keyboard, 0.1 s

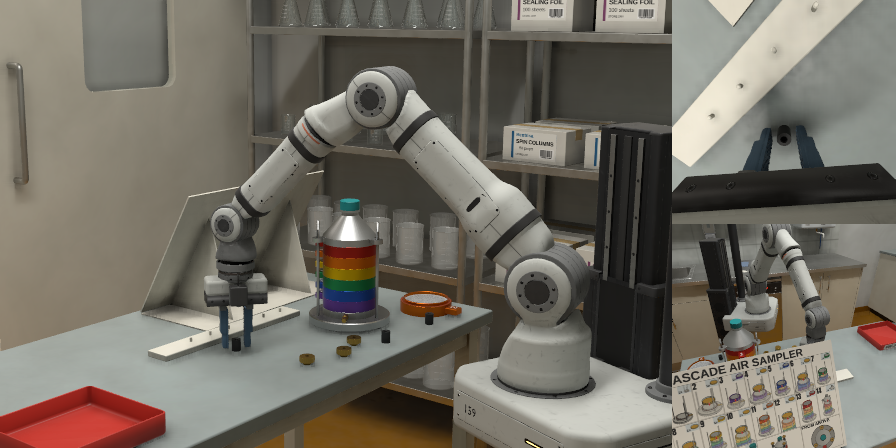R -182 601 1825, -1 100 -1, 97 1 23, 30. Base. Camera 621, 0 20 98, 100 0 0

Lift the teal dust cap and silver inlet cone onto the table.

> r1 z2
